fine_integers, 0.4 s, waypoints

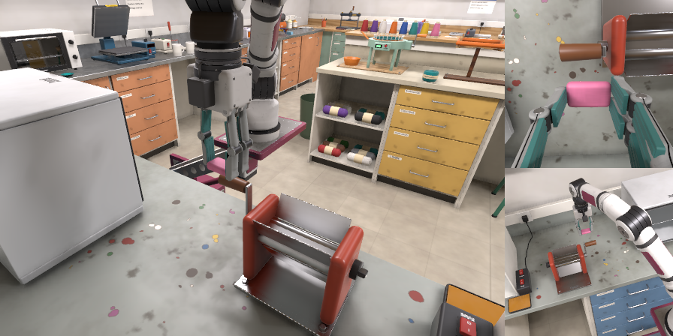R 568 -542 256, 0 -1 -100, 100 -5 0, 49. Camera 848 -867 487, -49 72 -50, 82 57 1
56804,-54166,25599,22732,21622,-101,4896

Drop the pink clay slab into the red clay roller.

68614,-50497,23108,22242,22042,23,3983
